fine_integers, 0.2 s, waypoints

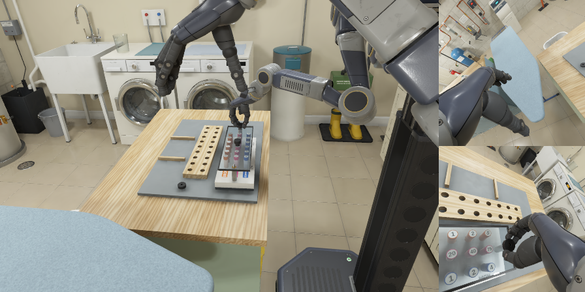R 419 -225 110, 0 1 -100, 84 -55 0, 19, tips 15 29 124, 24 63 125, 6 62 125, -10 43 56, -22 42 51. L 420 363 471, 0 0 -100, -100 0 0, 96, tips 15 12 123, 21 -106 124, 4 -106 125, -13 -107 122, -28 -104 102. Base. Camera 321 816 627, 15 -85 -50, -99 -15 -5
41919,-22545,11011,-27604,-14878,-32,1899,1549,2881,12447,2414,6343,12519,564,6217,12530,-1039,4300,5611,-2189,4197,5103,42010,36332,47066,22193,-22178,-3,9600,1508,1204,12307,2107,-10567,12423,400,-10620,12530,-1251,-10690,12154,-2811,-10437,10222,0,0,0

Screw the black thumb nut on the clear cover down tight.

41908,-22457,10818,-29729,-10163,104,423,1701,5046,11716,2212,5301,12149,556,5317,12192,-1077,4258,5561,-2130,4157,5125,41986,36251,47104,22199,-22196,-7,9600,1508,1204,12307,2107,-10568,12423,400,-10621,12530,-1251,-10690,12154,-2811,-10437,10222,-1,5,-1
